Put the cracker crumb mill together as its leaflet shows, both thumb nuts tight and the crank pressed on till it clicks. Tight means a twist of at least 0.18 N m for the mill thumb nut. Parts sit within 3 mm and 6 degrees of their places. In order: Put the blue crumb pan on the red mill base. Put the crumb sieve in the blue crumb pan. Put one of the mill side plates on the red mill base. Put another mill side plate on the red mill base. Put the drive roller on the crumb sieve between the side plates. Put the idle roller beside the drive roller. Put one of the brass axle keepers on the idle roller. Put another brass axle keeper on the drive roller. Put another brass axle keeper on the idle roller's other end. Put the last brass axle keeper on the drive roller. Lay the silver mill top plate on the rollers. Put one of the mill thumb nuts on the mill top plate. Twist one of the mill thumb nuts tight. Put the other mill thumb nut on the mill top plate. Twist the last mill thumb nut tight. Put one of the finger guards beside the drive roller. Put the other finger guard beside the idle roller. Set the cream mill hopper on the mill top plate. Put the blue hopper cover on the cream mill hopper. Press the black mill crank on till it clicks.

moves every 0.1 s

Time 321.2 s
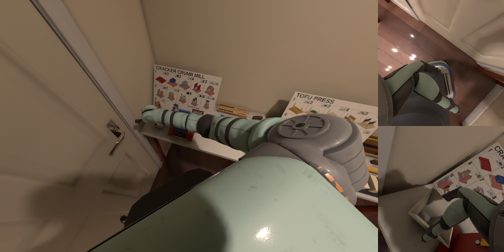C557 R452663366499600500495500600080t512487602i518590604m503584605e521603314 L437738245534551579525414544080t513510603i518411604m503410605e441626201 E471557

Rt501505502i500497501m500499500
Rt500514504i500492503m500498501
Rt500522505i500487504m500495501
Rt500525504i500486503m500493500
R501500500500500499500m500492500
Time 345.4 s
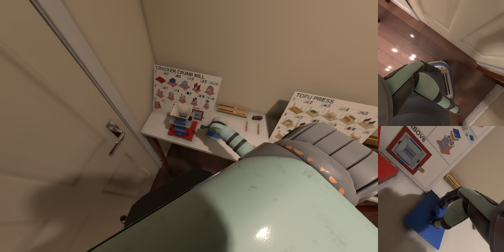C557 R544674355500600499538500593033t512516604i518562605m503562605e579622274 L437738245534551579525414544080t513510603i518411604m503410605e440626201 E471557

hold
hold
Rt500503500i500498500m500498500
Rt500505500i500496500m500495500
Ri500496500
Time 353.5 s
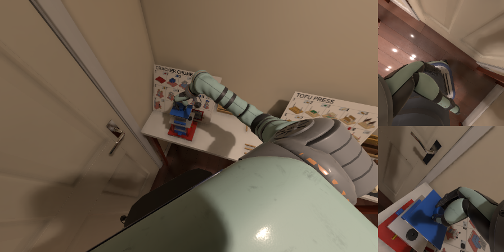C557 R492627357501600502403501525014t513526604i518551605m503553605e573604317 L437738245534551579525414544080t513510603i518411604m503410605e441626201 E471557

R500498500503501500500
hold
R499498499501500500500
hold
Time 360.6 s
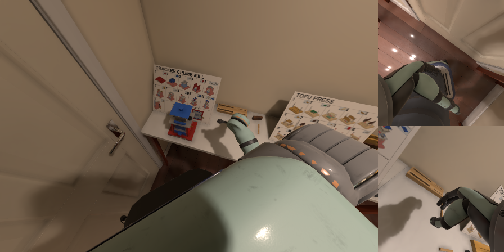C557 R567654350505599510557489582031t512518604i518561605m503561605e578622258 L437738245534551579525414544080t513510603i518411604m503410605e440626201 E471557

R519507492500518498500e494502498
R520507492500518499500e498501500
R521506492501519499500e500500501
R521506492501519498500e498501502
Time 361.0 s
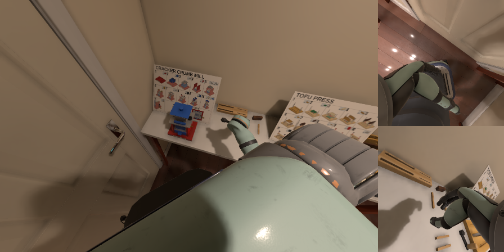C557 R577658346510599509579486559031t512518604i518561605m503561605e577623257 L437738245534551579525414544080t513510603i518411604m503410605e440626201 E471557

R520505492500518498500e499501503
R520505491500518498500e498501503
R521504490500518498500e499500503
R521504490500518499500e498501503
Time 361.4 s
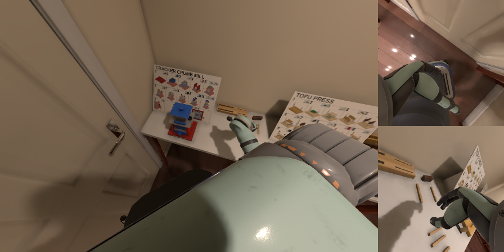C557 R587660342515599506592484535031t512518604i518561605m503561605e576623258 L437738245534551579525414544080t513510603i518411604m503410605e440626201 E471557

R522504490500519499500e499501505
R522503490500519498500e498501505
R523503489500518498500e500500505
R523503488500518498500e499501505
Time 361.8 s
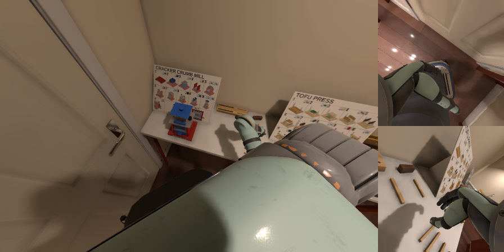C557 R598662337518598502598482507031t512518604i518561605m503561605e576623260 L437738245534551579525414544080t513510603i518411604m503410605e440626201 E471557

R524501488500518498500e494503505
R524501488500518499500e490503506
R525501487499518498500e491502508
R525501486499518498500e493502509
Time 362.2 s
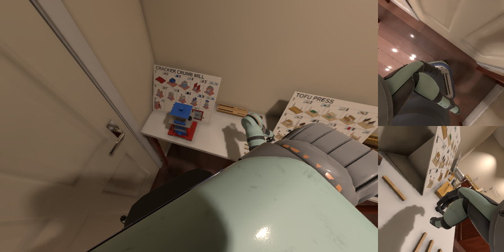C557 R609664331519598496596480480031t512518604i518561605m503561605e573624262 L437738245534551579525414544080t513510603i518411604m503410605e440626202 E471557

R527501485499519498500e496502509
R528501485499518498500
R528502485499517498500
R525503486500515499500
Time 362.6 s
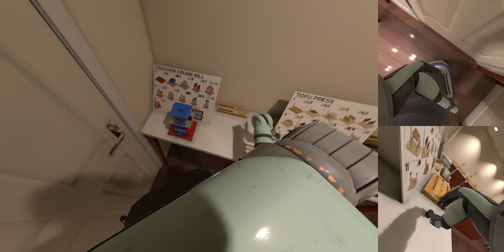C557 R621665324519598490587479455031t512518604i518561605m503561605e572624267 L437738245534551579525414544080t513510603i518411604m503410605e440626201 E471557

R518504490500510499500
R510504494500505499500
R504501497500502499500
hold
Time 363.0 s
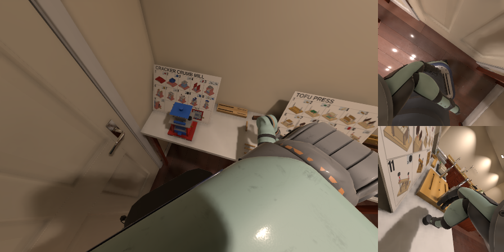C557 R626667321519598488583478448031t512518604i518561605m503561605e573624268 L437738245534551579525414544080t513510603i518411604m503410605e440626201 E471557

hold
R499499501
hold
R499499500
R498503499
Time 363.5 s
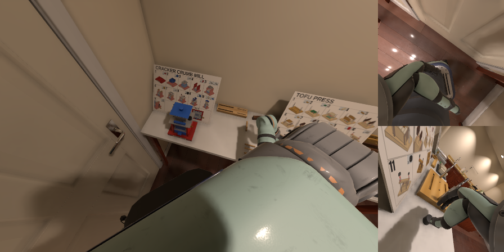C557 R626667322519598488583478448031t512518604i518561605m503561605e573624268 L437738245534551579525414544080t513510603i518411604m503410605e440626201 E471557

R496509499
R496513499
R497516499
R499515499e505498501
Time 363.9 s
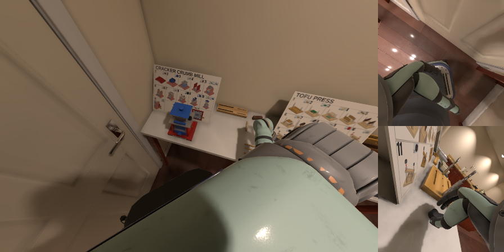C557 R624673321519597488583478448031t512518604i518561605m503561605e573624269 L437738245534551579525414544080t513510603i518411604m503410605e440626201 E471557

R500511500e506498501
R500505500500500500500
hold
Rt501503501i500495500m500495500
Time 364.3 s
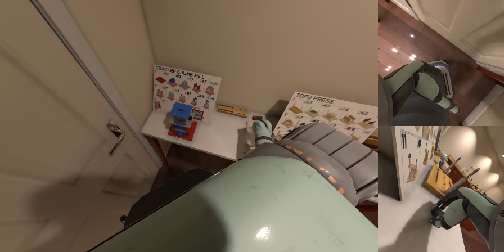C557 R625676321519597488583478448030t512519604i518561605m503561605e575624269 L437738245534551579525414544080t513510603i518411604m503410605e441626201 E471557

R500501500
Rt500503500i500495500
Rt500505500i500494500m500495500
Ri500495500
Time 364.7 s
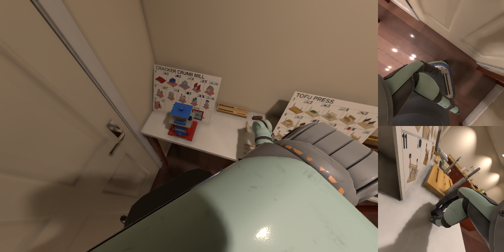C557 R625676321519598488583478448020t512522604i518554606m504555605e575624269 L437738245534551579525414544080t513510603i518411604m503410605e441626201 E471557

Ri500494500m500495500
Rt500499500i500494500
Ri499499500m500495500
Rm500495500
Rm500495500
Rm500494500
hold
Rm500493500
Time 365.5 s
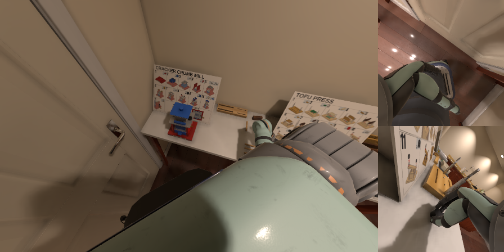C557 R625676321520597488583477449019t512520605i517552606m503551606e575624269 L437738245534551579525414544080t513510603i518411604m503410605e440626202 E471557

Rm500493499
Rm500492499
Rm500491499
Rt501505499i500497499m500496498
Rt501513498i500493498m501496498
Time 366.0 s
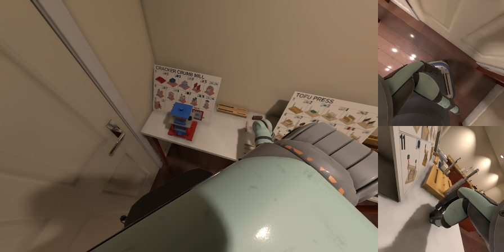C557 R625676321520597488583477449018t512519605i517551606m503548607e575624269 L437738245534551579525414544080t513510603i518411604m503410605e441626202 E471557

Rt501519495i500490496m501495497
Rt501520494i500490496m501494497
Rm500493497
Rt501518495
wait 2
Rt502513497i499493498m501495499
Rt501505499i500498499m500498499
Rt500499500i500501500m500501500
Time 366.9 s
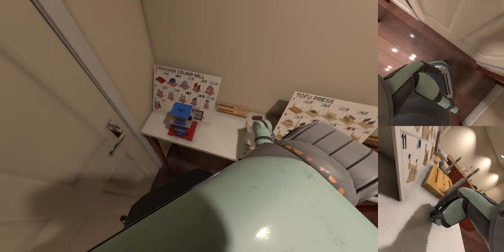C557 R625676321519597488583477449016t512521605i518550605m503549605e575624269 L437738245534551579525414544080t513510603i518411604m503410605e441626201 E471557

Rt500499500i500501500
Rt500498500i500502500m500502501
Rt500498500i500502500m500503501
Rt500494500i500507500m500509501
Rt500492500i500509500m500513500
Rt501491500m501515500
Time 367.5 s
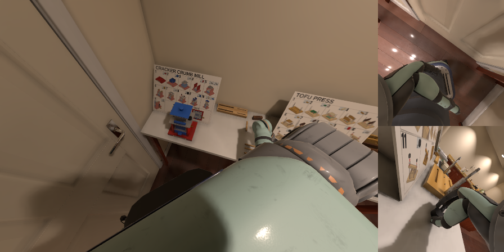C557 R625676321519597488583478448025t512519604i518557605m503557605e575624269 L437738245534551579525414544080t513510603i518411604m503410605e440626201 E471557

Rt501491500m501507500
R499500501t501491500i499502500m500501500
R499496501t501491501m500497500
R499492501499499501500t501491501
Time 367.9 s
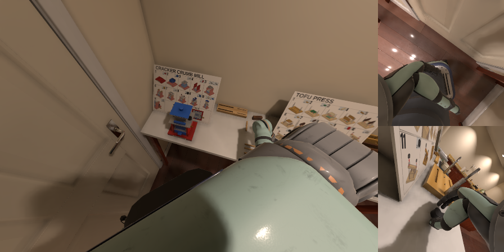C557 R625676321519598488583478448037t513513604i518561605m503563605e574624269 L437738245534551579525414544080t513510603i518411604m503410605e440626201 E471557

R499491501499495504500t500498500
R500493500498492508500t500505500
R501494499497490511500t500507500
R500495500497488512500t500506500
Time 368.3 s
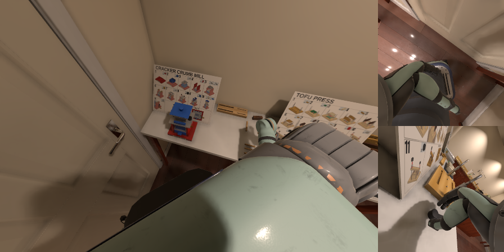C557 R624673321509599487590486459035t513513604i517561605m504562605e576623266 L437738245534551579525414544080t513510603i518411604m503410605e440626201 E471557

R500496500496488512500
R500497501495490511500
R500497501496492508500e510496498
R500497500498495505500
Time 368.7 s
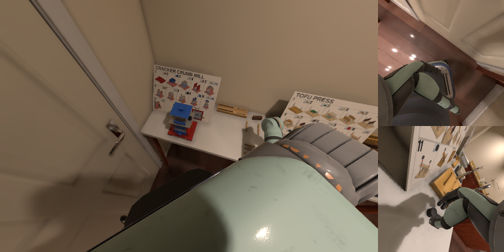C557 R624672321496598481597499474032t513516604i517561605m504561605e581622265 L437738245534551579525414544080t513510603i518411604m503410605e440626201 E471557

hold
hold
R499499501500500500500
hold
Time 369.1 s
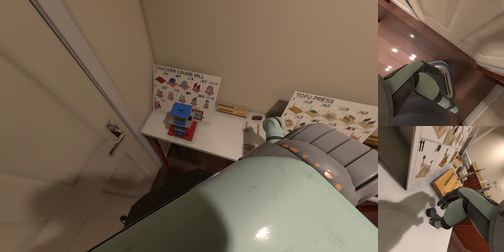C557 R624672321494598480597501476032t513516604i517561605m504561605e581621265 L437738245534551579525414544080t513510603i518411604m503410605e440626201 E471557

R499499500t500501500
R499503500500499500500t500504500i500498500m500499500
R499507500t500501500i500500501
R500509500500499499500t500504500i500498500m500499500
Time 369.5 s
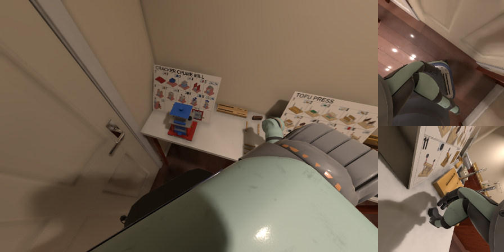C557 R624674321495598480597501476029t513518604i517560605m504561605e582621264 L437738245534551579525414544080t513510603i518411604m503410605e440626201 E471557

R500509500500498499500t499499500i500501500m500500501
hold
hold
R500499500t500499500
Rt500504500i500495500m500494499
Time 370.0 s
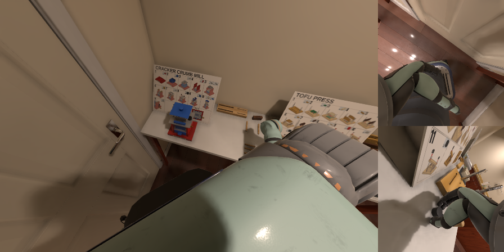C557 R624677321496598480598500478031t513518604i517561605m504561606e583621264 L437738245534551579525414544080t513510603i518411604m503410605e440626201 E471557

hold
Rt500504500m500494499
Rt500504500i500495500m500495500
Rt500504500i500495500m500496500
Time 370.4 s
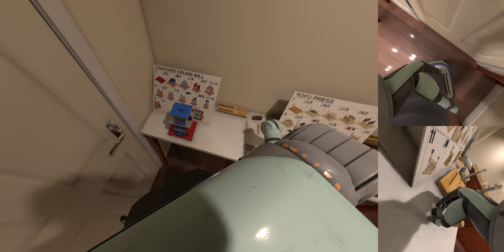C557 R625677321496598480598500478021t513522604i517557605m504554605e583621264 L437738245534551579525414544080t513510603i518411604m503410605e440626201 E471557

Rt500504500i500495500m500496500
Rt500499500i500494500m500501500
Ri500494500m500501500
Rt500505499i500497499m500498499
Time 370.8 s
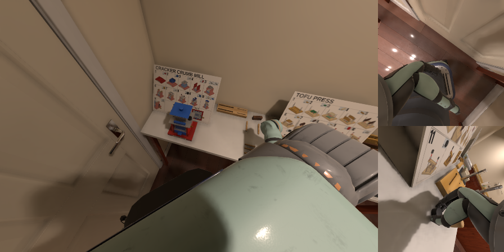C557 R625677321496598480598500478018t513522605i517552606m504553605e583621264 L437738245534551579525414544080t513510603i518411604m503410605e440626201 E471557

Rt501513497i500494498m500496499
Rt502519495i500492496m500494498
Ri500490496
Ri500489496m500493498
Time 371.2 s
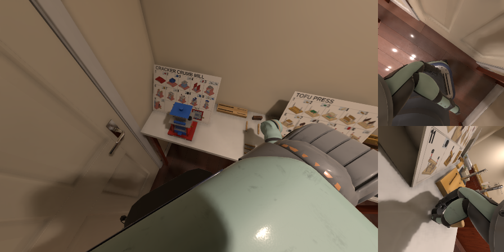C557 R625677321496598480598500478014t513525604i518552605m503552605e583621264 L437738245534551579525414544080t513510603i518411604m503410605e440626201 E471557

Rt501511497i500493498m500495498
Ri499493498
hold
hold
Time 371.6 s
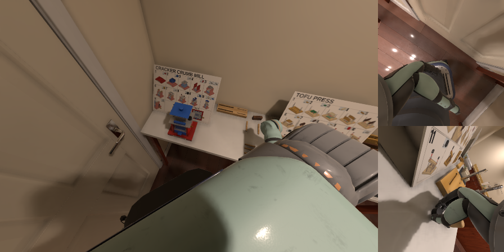C557 R625677321496598480598500478014t513525604i518551605m503552605e583621264 L437738245534551579525414544080t513510603i518411604m503410605e440626201 E471557

R499493500
R497487500501500500500
R489484502504497500500t500511497
R480483503507493500500
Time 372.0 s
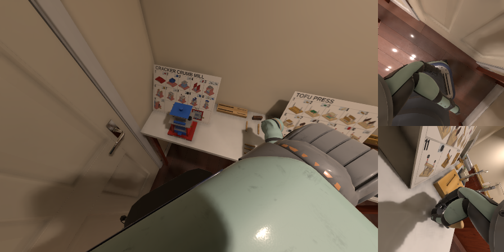C557 R622673322496598483598501480014t513525604i517552605m503552605e581621262 L437738245534551579525414544080t513510603i518411604m503410605e440626201 E471557

R472484504510491500500t500512496e496500476
R467487506513489500500t500514496i500491497m501494498e503495473
R465490507513488501500t501515495i500490497e509492473
R464492506513488502500t501516495e508491475
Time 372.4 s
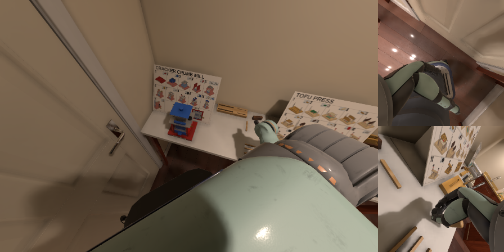C557 R609667325498600500600502497014t513525604i518551605m504552605e582620251 L437738245534551579525414544080t513510603i518411604m503410605e440626201 E471557

R465494506514488503500i499490496m500493497e505492477
R466494507514488503500e504492480
R465494507513488504500e505492482
R465494507513488505500e506492484
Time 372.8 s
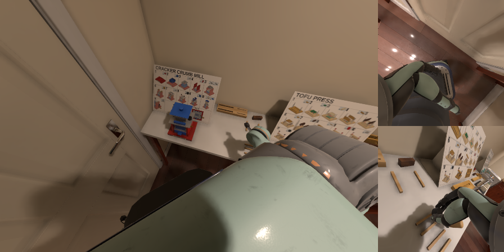C557 R594665328492598519599505516013t513525604i517551605m503552605e584616242 L437738245534551579525414544080t513510603i518411604m503410605e440626201 E471557

R466494507513488505500e507492486
R466494508513488505500
R466495508513488506500
R466495507513488507500
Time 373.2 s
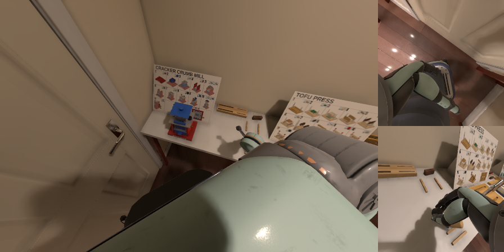C557 R579662332480591535594508534013t513525604i517551605m503552605e586613237 L437738245534551579525414544080t513510603i518411604m503410605e440626201 E471557

R466495508513488508500
R466496508512488508500
R467496508511488508500
R467495509511487509500
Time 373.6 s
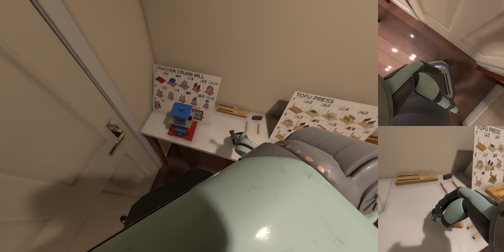C557 R563660335462580546585510552013t513525604i517551605m503552605e587612235 L437738245534551579525414544080t513510603i518411604m503410605e440626201 E471557

R467496509511487510500
R467496508511488510500
R467496508510488510500
R467497509509487511500
